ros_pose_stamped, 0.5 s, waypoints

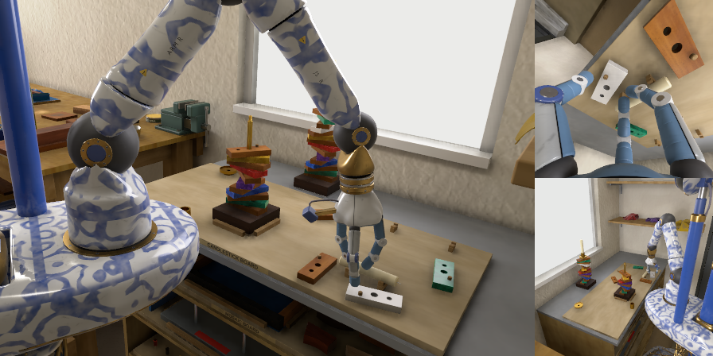R 463 -217 74, 10 -12 -99, 76 65 0, 37, tips 0 -56 147, 10 6 147, -10 6 147. Base. Camera -49 -721 499, 48 80 -36, 87 -49 5
pose: {position: {x: 0.4633, y: -0.2173, z: 0.0737}, orientation: {x: 0.417, y: 0.905, z: -0.036, w: 0.072}}
gripper: {position: 0.0371}
thumb: {thumb_x: 0.0000, thumb_y: -0.0560, thumb_z: 0.1468}
index: {index_x: 0.0102, index_y: 0.0059, index_z: 0.1472}
middle: {middle_x: -0.0102, middle_y: 0.0060, middle_z: 0.1470}
base: {forward: 0.0000, left: 0.0000, turn_left: 0.000}

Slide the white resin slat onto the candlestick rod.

pose: {position: {x: 0.4647, y: -0.2151, z: 0.0331}, orientation: {x: 0.417, y: 0.905, z: -0.035, w: 0.072}}
gripper: {position: 0.0350}
thumb: {thumb_x: 0.0000, thumb_y: -0.0562, thumb_z: 0.1468}
index: {index_x: 0.0081, index_y: 0.0049, index_z: 0.1464}
middle: {middle_x: -0.0088, middle_y: 0.0054, middle_z: 0.1464}
base: {forward: 0.0001, left: 0.0000, turn_left: 0.000}
